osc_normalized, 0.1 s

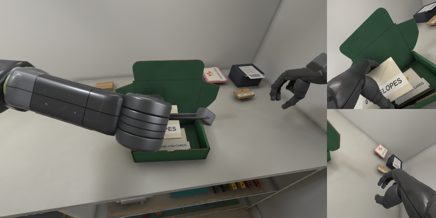R 498 -375 971, -5 0 -100, 99 10 -5, 25, tips 15 27 124, 24 67 125, 6 66 126, -10 40 66, -21 39 60. L 432 19 944, 19 1 -98, -98 -5 -19, 96, tips 15 17 121, 21 -108 122, 4 -105 125, -12 -106 122, -28 -102 103. Base. Head 0 36. Camera 157 -2 1275, 71 0 -71, 0 -100 0

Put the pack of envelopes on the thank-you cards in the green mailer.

[0.000, -0.002, 0.000, 0.000, 0.000, 0.000, 0.48, 0.000, 0.000, 0.000, 0.000, 0.000, 0.000, 0.000, 0.000, 0.000, 0.000, 0.000, 0.000, 0.000, 0.000, 0.000, 0.004, -0.072, 0.001, 0.002, -0.016, -0.006, -0.96, 0.000, 0.000, 0.000, 0.000, 0.000, 0.000, 0.000, 0.000, 0.000, 0.000, 0.000, 0.000, 0.000, 0.000, 0.000, 0.000, 0.000, 0.000, 0.000, 0.000]
